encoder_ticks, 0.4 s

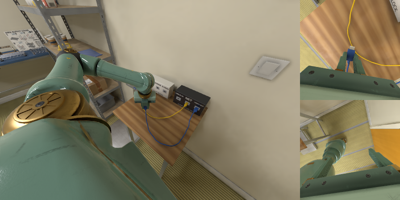R joints 26 142 -13 128 163 -87 40, 275 -387 360, 0 0 -100, 0 -100 0, 110. L joints 97 81 -111 128 95 -91 129, 356 387 96, 10 14 -99, 77 -63 -1, 20. Torso joints 364. Base. Head 49 45. Camera 111 62 554, 47 54 -70, 76 -66 0
2349,3664,1900,3507,3908,1056,2506,110,3155,2973,781,3504,3130,1008,3511,20,364,0,0,2048,2606,2555

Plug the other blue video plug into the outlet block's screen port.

2349,3664,1900,3506,3908,1056,2506,110,3156,2850,796,3218,3182,1160,2928,0,364,0,0,2048,2606,2555
